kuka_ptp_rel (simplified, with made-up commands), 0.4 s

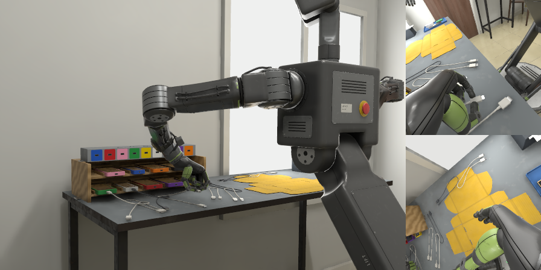R joints 121 78 -120 77 -50 76 -121, 470 -418 270, -4 91 -42, 55 -33 -77, 96, tips 15 -12 123, 21 106 124, 4 106 125, -13 107 122, -28 104 102. L joints 80 53 -106 87 -51 67 107, 389 224 37, -30 3 -95, 10 100 0, 2, tips 18 -34 106, 19 -57 108, 7 -45 63, -10 -43 56, -22 -42 51. Torso joints 424. Base. Camera -733 999 303, 81 -58 -5, -58 -82 1

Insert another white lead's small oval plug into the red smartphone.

R: PTP_REL {A1 0.06, A2 0.08, A3 0.01, A4 0.09, A5 -0.05, A6 0.02, A7 0.04}
L: PTP_REL {A1 0.67, A2 -10.20, A3 0.40, A4 -11.02, A5 -2.97, A6 17.53, A7 -19.48}
L: GRIP(0.0)
L: SET_thumb({thumb_x 0.4, thumb_y -1.5, thumb_z -0.6})
L: SET_index({index_x 0.5, index_y 1.0, index_z -0.6})
